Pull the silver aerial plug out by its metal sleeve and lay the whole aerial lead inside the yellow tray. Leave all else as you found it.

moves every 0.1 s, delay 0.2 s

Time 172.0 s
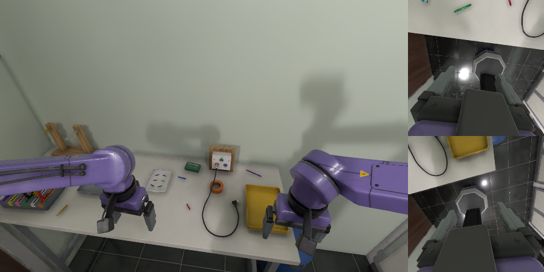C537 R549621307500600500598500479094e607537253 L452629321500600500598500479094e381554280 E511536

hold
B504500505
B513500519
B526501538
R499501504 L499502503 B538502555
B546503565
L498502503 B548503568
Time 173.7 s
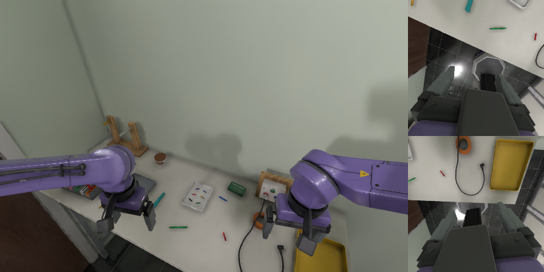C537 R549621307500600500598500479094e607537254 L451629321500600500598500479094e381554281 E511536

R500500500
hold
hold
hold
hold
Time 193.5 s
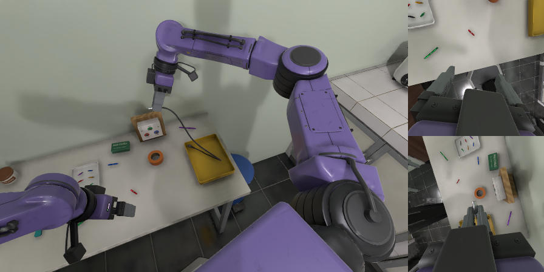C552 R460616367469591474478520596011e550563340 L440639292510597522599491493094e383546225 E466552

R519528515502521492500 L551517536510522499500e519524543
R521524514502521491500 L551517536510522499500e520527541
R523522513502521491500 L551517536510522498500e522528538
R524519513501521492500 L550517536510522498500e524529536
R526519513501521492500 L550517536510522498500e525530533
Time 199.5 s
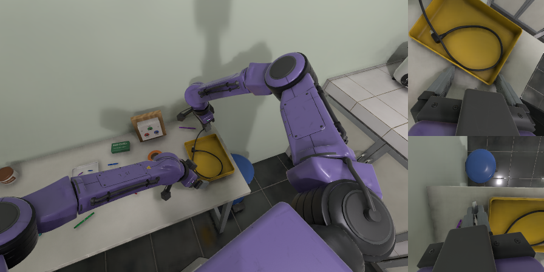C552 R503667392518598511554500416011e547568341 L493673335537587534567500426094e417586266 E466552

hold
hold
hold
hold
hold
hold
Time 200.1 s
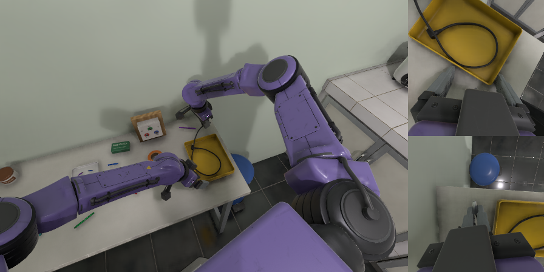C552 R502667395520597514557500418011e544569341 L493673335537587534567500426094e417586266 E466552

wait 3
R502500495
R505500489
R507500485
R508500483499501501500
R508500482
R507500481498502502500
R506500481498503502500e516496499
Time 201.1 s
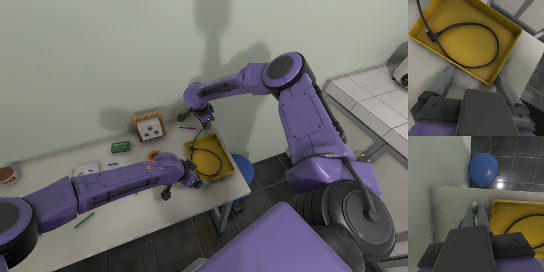C552 R503667392520597514557501417011e547567341 L493673335537587534567500426094e417586266 E466552

R505500481498505503500
R504500481497506504500
R504500480497507504500
R504500480497508505500
R502500480497509505500
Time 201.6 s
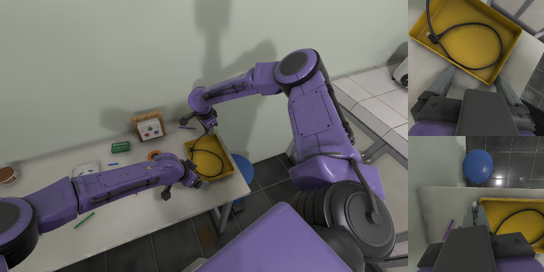C552 R506668384517598511553501415011e553565340 L493673335537587534567500426094e417586266 E466552

R502500480497510506500
R501500481497510506500
R501500486497507505500
R501500492498504503500
R500500497
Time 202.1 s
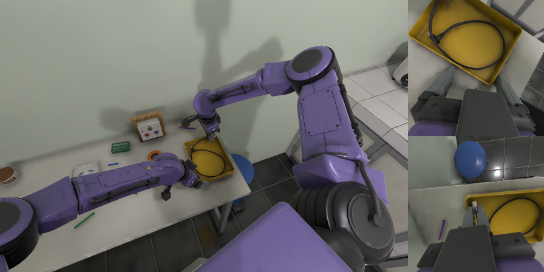C552 R507668377510599506542501409011e559563339 L493673335537587534567500426094e417586266 E466552

hold
hold
R499506500
R498512499
R498517499
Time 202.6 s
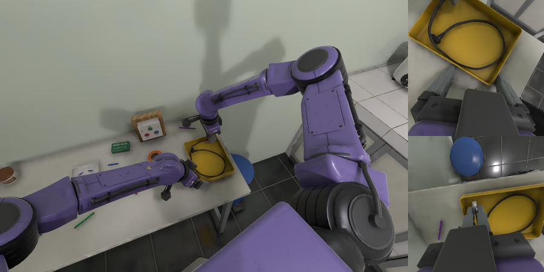C552 R507668375508600504538500408011e561563339 L493673335537587534567500426094e417586266 E466552

R499517499e494512503
R499512500
R500507500
hold
hold
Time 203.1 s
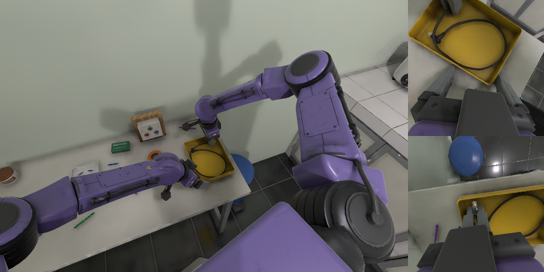C552 R506673374508600503538500408011e559566339 L493673335537587534567500426094e417586266 E466552

hold
R500500500500500500517
hold
hold
hold
R500500499500499500500
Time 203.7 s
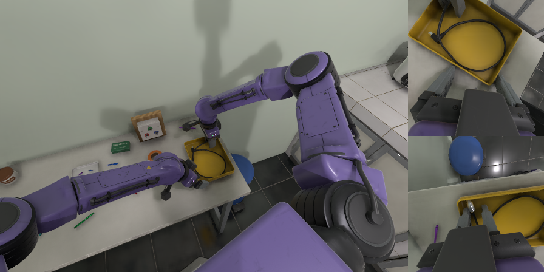C552 R506674375508600504539500408028e559566340 L493673335537587534567500426094e417586266 E466552

R498499499500492500500
R496499498500485500500
R493498498500479500500
R492496497500476500500 L499499499
R493490497500478500500 L496494494
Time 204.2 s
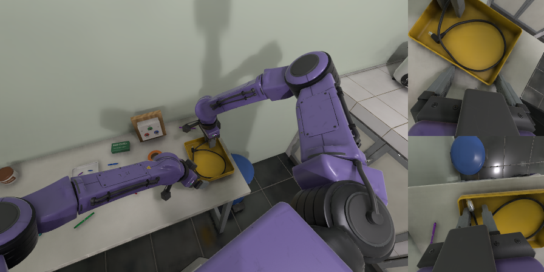C552 R506673374507600504547500412028e559566340 L493673335537587534567500426094e417586266 E466552

R494482497500482500500e508495498 L492488487
R496475497500487500500 L487479482
R496470496500489500522 L483472480
R495464494500492500500 L479465481e470472486
R494458493500495500533e508488496 L477460482e469471482
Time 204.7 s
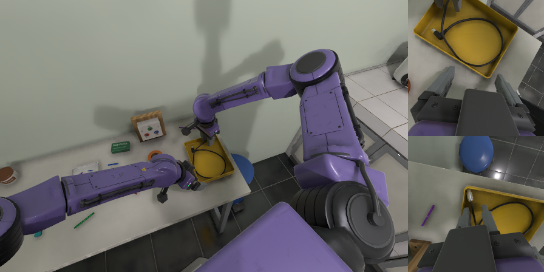C552 R503668373506600506568500427028e560565339 L490669331537587534568500426094e414583265 E466552

R493452491e512480493 L475456482e469471478
R493448491500499499522e511479492 L474454482
R493446490 L473454482
R494448490 L474456483
R495462492 L481468488
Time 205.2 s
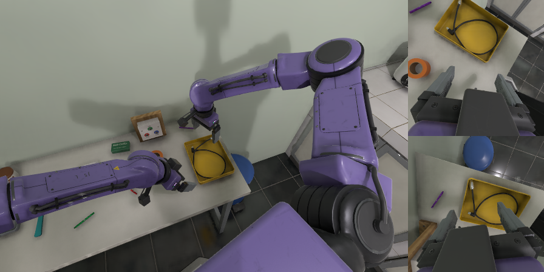C552 R501650370506600507573501431094e565558336 L481653324537586534568500426094e402571258 E466552

hold
R499493498
hold
hold
hold
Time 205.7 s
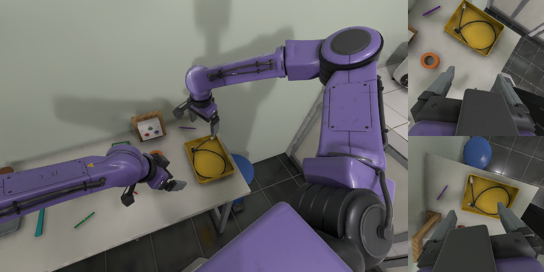C552 R499639368506600507573500431094e567552334 L475643321537587534568500426094e395563252 E466552

hold
hold
hold
L500500500
hold
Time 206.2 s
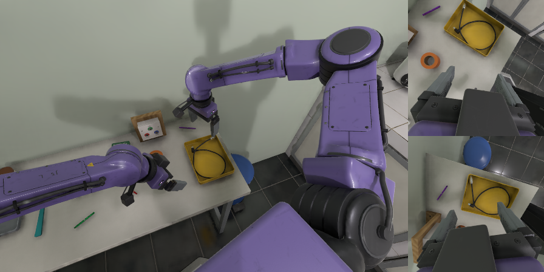C552 R499639368506600507573500431094e567552334 L475643321537587534568500426094e395563252 E466552

hold
hold
hold
hold
hold
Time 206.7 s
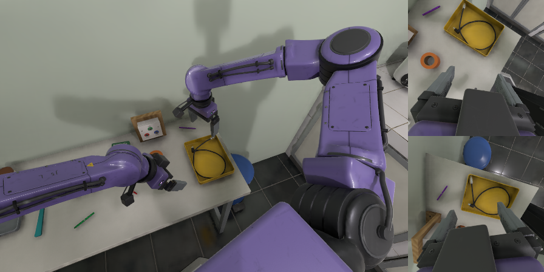C552 R499639368506600507573500431094e567552334 L475643321537587534568500426094e395563252 E466552

done
